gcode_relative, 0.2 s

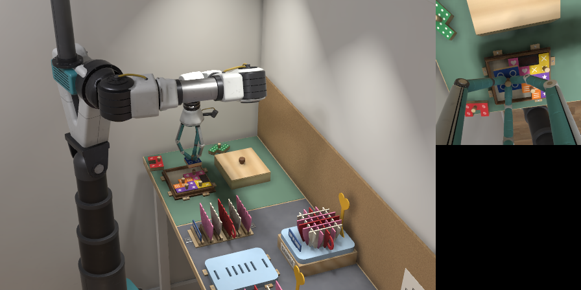R 407 9 91, -1 0 -100, -83 -56 1, 8, tips 0 -11 198, 8 5 199, -9 5 199. Base. Camera -688 -1647 1375, 50 69 -53, 81 -59 0

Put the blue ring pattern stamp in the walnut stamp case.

G91 G1 X4.2 Y5.9 Z-17.3 A0.2 B0.3 C-0.7 S0.0
